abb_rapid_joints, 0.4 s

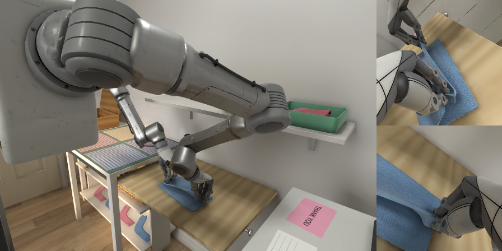R joints 67 32 -104 100 -157 69 -65, 518 -83 765, 0 0 -100, 100 -7 0, 0, tips 18 49 134, 27 57 137, 7 47 133, -12 51 132. L joints 69 44 -125 88 5 11 48, 531 124 764, 6 0 -100, 5 100 1, 0, tips 18 -47 134, 28 -59 135, 6 -59 136, -12 -52 132. Torso joints 817. Base. Camera -69 -563 1299, 70 66 -29, 69 -72 2
T_ROB_R: MoveAbsJ [67.0,31.6,-103.8,100.4,-157.1,69.4,-65.2], vmax, fine, tool0;
T_ROB_R: g_MoveTo 0.0;
T_ROB_R: Set_thumb [18.3,48.9,134.1];
T_ROB_R: Set_index [27.1,56.9,136.6];
T_ROB_R: Set_middle [7.1,47.4,132.9];
T_ROB_R: Set_ring [-11.6,51.4,131.7];
T_ROB_L: MoveAbsJ [69.3,43.6,-124.5,88.3,5.5,10.8,48.3], vmax, fine, tool0;
T_ROB_L: g_MoveTo 0.0;
T_ROB_L: Set_thumb [18.0,-47.3,133.5];
T_ROB_L: Set_index [27.8,-58.7,135.4];
T_ROB_L: Set_middle [5.9,-59.0,135.7];
T_ROB_L: Set_ring [-11.5,-51.8,131.7];
Set_torso [817.4];
Set_base [0.0,0.0,0.0];

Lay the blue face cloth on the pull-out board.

T_ROB_R: MoveAbsJ [66.6,31.4,-104.0,100.9,-157.6,70.0,-64.7], vmax, fine, tool0;
T_ROB_R: Set_thumb [22.9,86.8,111.3];
T_ROB_R: Set_index [18.9,30.7,124.1];
T_ROB_R: Set_middle [5.1,41.2,129.4];
T_ROB_L: MoveAbsJ [68.9,43.6,-124.4,88.5,5.3,10.5,48.1], vmax, fine, tool0;
T_ROB_L: Set_thumb [22.8,-83.1,112.9];
T_ROB_L: Set_index [20.2,-36.9,124.5];
T_ROB_L: Set_middle [5.6,-45.2,128.7];
